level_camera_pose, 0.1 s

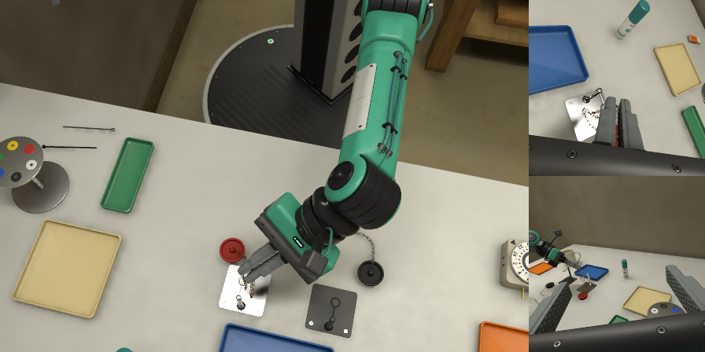R -364 563 520, 36 7 -93, -93 -5 -36, 110. L -34 741 192, -69 67 -29, -64 -37 67, 4. Camera 1652, -2 91 42, 100 2 0
R409641380536507407407495464110 L491685298431567471436463567004

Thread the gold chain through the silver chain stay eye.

L491689298431567471436463567006
